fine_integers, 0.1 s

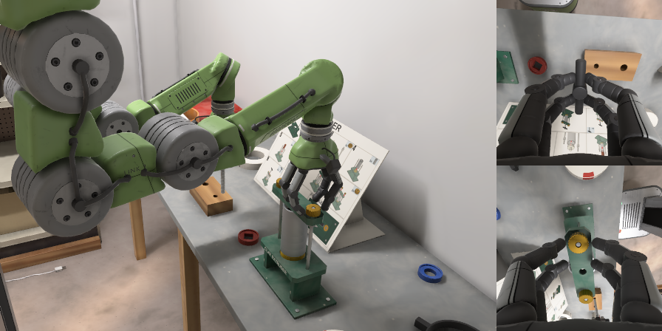R 525 -106 245, 0 0 -100, -99 12 0, 37, tips 19 -26 147, 18 26 147, -18 26 146, -18 -26 146. L 500 263 171, -1 -1 -100, -1 100 -1, 7, tips 19 13 146, 18 -11 146, -18 -11 146, -18 12 146. Base. Camera 23 -776 756, 42 78 -46, 89 -46 2
52531,-10610,24472,20869,-23483,4,3657,1879,-2645,14653,1842,2612,14660,-1842,2566,14648,-1842,-2556,14611,49956,26293,17110,220,-31350,175,746,1868,1278,14564,1842,-1067,14616,-1842,-1096,14615,-1842,1246,14585,0,0,0

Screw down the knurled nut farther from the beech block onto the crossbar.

51734,-10671,24508,25845,-17845,-5,3630,1879,-2640,14656,1842,2639,14655,-1842,2563,14601,-1842,-2588,14618,50002,26302,17177,207,-31352,165,0,1867,-404,13765,1842,1145,13512,-1842,1110,13512,-1842,-1054,13484,-4,5,-1
